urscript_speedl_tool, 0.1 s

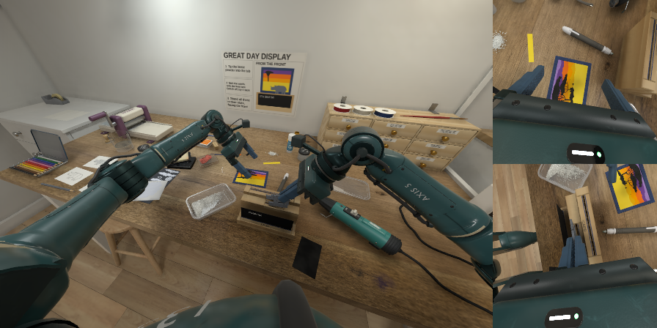R 100 333 290, -54 83 14, 30 4 95, 3. L 18 380 485, 63 76 -14, -23 1 -97, 110. Base. Camera 447, 0 61 79, 100 0 0

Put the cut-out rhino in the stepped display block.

speedl(in_tool([0.007, 0.012, 0.004, 0.00, 0.00, 0.00]), a=5) # right
rq_move(255) # right
speedl(in_tool([0.000, 0.000, 0.000, 0.00, 0.00, 0.00]), a=5) # left
rq_move(1) # left
set_base([0.000, 0.000, 0.00])
